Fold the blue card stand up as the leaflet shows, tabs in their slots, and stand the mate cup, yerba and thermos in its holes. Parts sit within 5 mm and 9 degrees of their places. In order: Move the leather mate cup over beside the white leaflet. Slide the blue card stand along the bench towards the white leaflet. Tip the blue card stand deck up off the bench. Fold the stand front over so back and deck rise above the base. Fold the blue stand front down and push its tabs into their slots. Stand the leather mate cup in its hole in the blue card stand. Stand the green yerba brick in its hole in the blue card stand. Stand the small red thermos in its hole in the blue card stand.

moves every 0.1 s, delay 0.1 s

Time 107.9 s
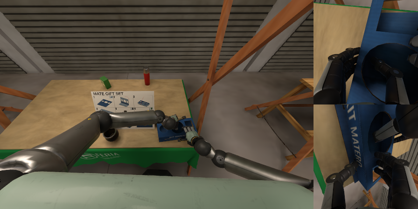C552 R555681322491577563490436576044t500473645i523529646m500534648r477528646e631605241 L539685348532583546530538412019t500519644i523483646m500483646r477482646e440605307 E502552

Rt500501499m500486498 Lt500522505
R500500500500500500500m500485497 L500500500500500500500i500502500
Rt500500499m500484497 Lr500504499
Rt500500499m500485497 Lt500519504i500500501m500501500
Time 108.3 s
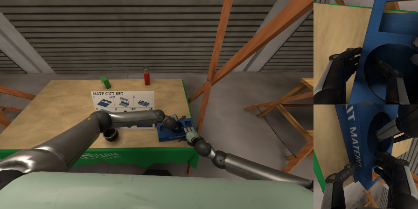C552 R555681322491577564490436576043t500471645i523529646m500532647r477528646e631605240 L539684348532583546531537412022t500524646i523484646m500484646r477485645e440605306 E502552

Rm500485497 L501504496t500515503i500498501m500497501r500499501
L501504496t500514502i500497500
R500502494 L501508494t500512502i500498500r500498501
R501504489498500499500m500486497 L502515491501501502500t500510502r500498501
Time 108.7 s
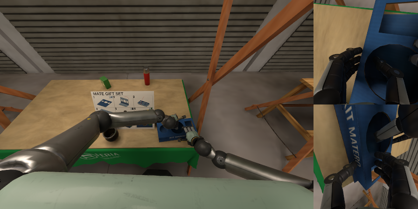C552 R555681322491576564490435576041t500470644i523529646m500529647r477528646e631605240 L539684348532583546531537412025t500525646i523483646m500483646r477484646e440605306 E502552

R501503486497500499500t500501500 L502518490t500510502r500498501
R501501486t500499500 L501517492501501502500t500512503
R501497489t500499501
R500494492 L499514496
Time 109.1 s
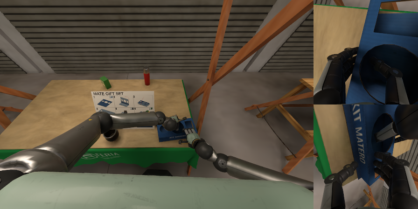C552 R556680318492577563490437577037t500471644i523529646m500525646r477528646e633604239 L540685347532582547530539413022t500517643i523478647m500478647r477478648e441606306 E502552

R500493494t500499501m500492497 Li500504499m500505499r500505498
Rm500503500 Li500505499m500506499r500506498
Rm500510502 Li500506499r500507498
Rm500511502 Lt500517505m500507499
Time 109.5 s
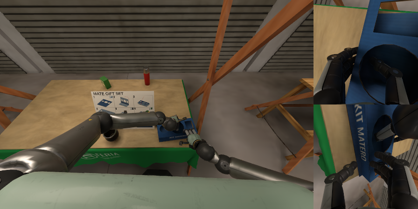C552 R556678316492578562490437577031t500470645i523529646m500519644r477528646e634602238 L540685347532582547530539413022t500517643i523478647m500478647r477478647e441606306 E502552

Rm500508502 Li500507498m500507498r500508497
Lt500518505m500508498r500509497
Li500508498
R500499501 Lm500509497r500510497
Li500508498
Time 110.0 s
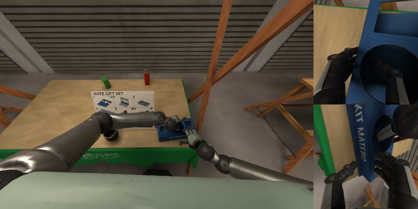C552 R556678316492578562490438577041t500470645i523529646m500528647r477528646e634602238 L540685347532582547530538413021t500518643i523479647m500479647r477478647e441606306 E502552

Lt500518506i500508498m500509497r500510497
Li500508498m500509497r500511497
Li500509498m500510497
R501499499t500498500i500501500m500502500r500502500 L499513495r500511497
R502493498t500495500i500505500m500506500r500505500 L499508495i500509497m500510497r500512496
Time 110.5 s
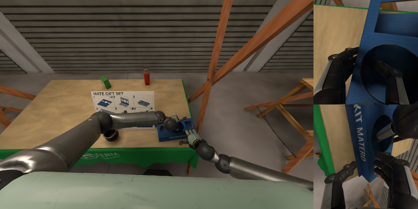C552 R556678317492578562490438577041t500470645i523529646m500528647r477528646e634602239 L540685347532582547530538412021t500518644i523480647m500480647r477479647e441606306 E502552

R504485497t500491500i500508500m500509500r500509500 L499502495t500520505i500507497m500508497r500510496
R508480497t500489500i500511500m500511500r500511500 L500496494t500523504i500502498m500504498r500505497e501498502
R511479499t500488500i500512500m500512500r500512500 L500489493t500526502i500496498m500497498r500498497e500496503
R516480505t500487500i500512500m500512500r500512500 L500482494t500527499i500487500m500488500r500489500
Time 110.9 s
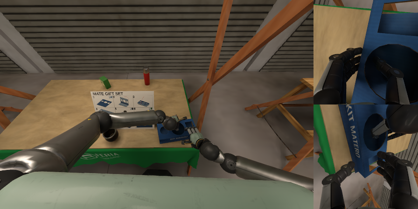C552 R559671315492578562490438578058t500462645i523538646m500538647r477538647e636597237 L540683345531583546529538412027t500529647i523484645m500485645r477486645e440606306 E502552

R523480511t500488500i500511500m500511500r500511500 L500476495t500518497i500483501m500482501r500482502
R528483516 L498467494500500500500t500502498i500483502m500482502r500481503e495504496
R530486518 L493462491499501499500t500497498i500485501m500484501r500483501e492509491
R532487520 L480465486496504498500t500498499i500486500m500486500r500485500
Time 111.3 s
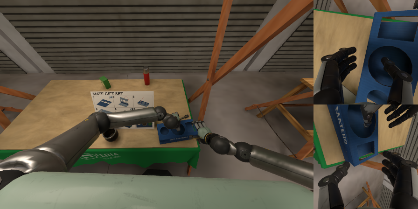C552 R569664321492578562490437577082t500450645i523549646m500549647r477549647e642584239 L539671343531583546529538412064t500548646i523466647m500467646r477467647e438606305 E502552

R532487520 L467472482492507497500t500504499i500487500m500487500r500487500
R531487520 L457480480489509496500t500508500i500487500m500487500r500487500
R530487519 L452486478488510495500t500511500i500488500m500488500r500488500e450492491
R524489515 L450490477488510495500t500512500i500488500m500488500r500488500e448488489
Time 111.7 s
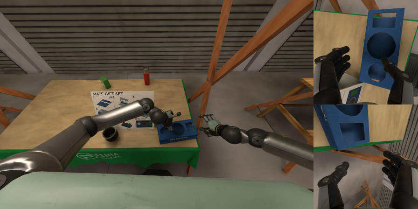C552 R583659330491578562490438577084t500448645i523550646m500550647r477550647e646572240 L525660335540586532520526406082t500550645i523451647m500451647r477451647e425608301 E502552

R517493510 L450490478488510496500t500513500i500488500m500488500r500488500e448482489
R508496505 L449491480489509497500t500510500i500490500m500490500r500490500e449479486
L448492483491508497500t500507500e452479482
L448494485492507498500
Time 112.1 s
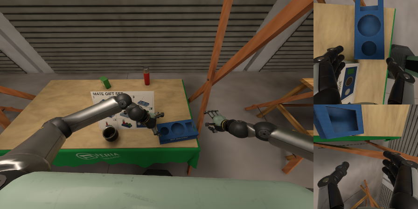C552 R590656334491578562490438578084t500448645i523550646m500550647r477550647e647568239 L504656326548587513508510401108t500563645i523437647m500438647r477438647e402601295 E502552

L446494488493505499500
L445496490495504501500
L446497492497503502500
L446498496498501503500
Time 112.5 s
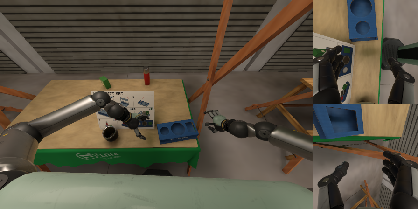C552 R590656334491578562490438578084t500448645i523550646m500550647r477550647e648568240 L481654321549587502501502400112t500565645i523436647m500436647r477436647e384592285 E502552

L447498497499500503500
R500500499 L446499497500500503500
L446499497500500504500
L446499498500500504500
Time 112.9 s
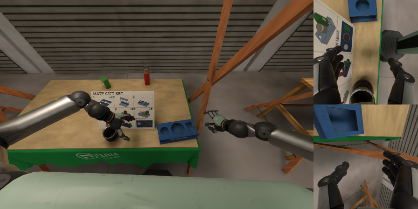C552 R590656335491578562490438578084t500448645i523550646m500550647r477550647e648568240 L457653320545589501501501400112t500566645i523436647m500436647r477436647e371582273 E502552

L447499497499500504500
L449499497499500504500
L452499498500500504500
L462499498
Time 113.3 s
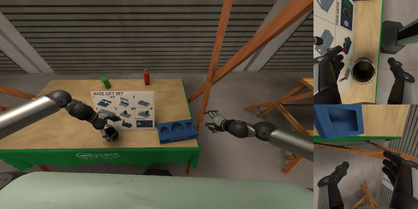C552 R590656335491578562490438578084t500448645i523550646m500550647r477550647e648568240 L432653319539592501501500400112t500566645i523436647m500436647r477436647e363569261 E502552

L474499498500500502500
L488499499
hold
hold
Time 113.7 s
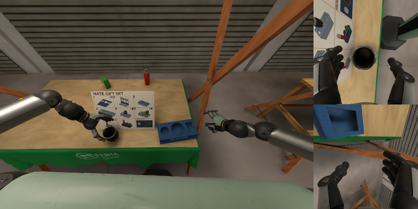C552 R590656335491578562490438578084t500448645i523550646m500550647r477550647e648568240 L425653319537593501501500400112t500566645i523436647m500436647r477436647e361567258 E502552

hold
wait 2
R500499498
hold
R500499498
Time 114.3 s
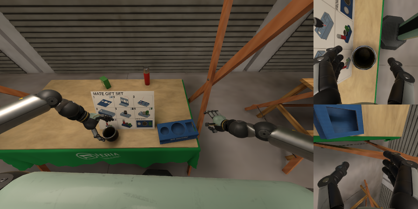C552 R590656334491578562490438578084t500448645i523550646m500550647r477550647e648568240 L425653319537593501501500400112t500566645i523436647m500436647r477436647e361567258 E502552

hold
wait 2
L499507501
L498515502
L497521502500500499500
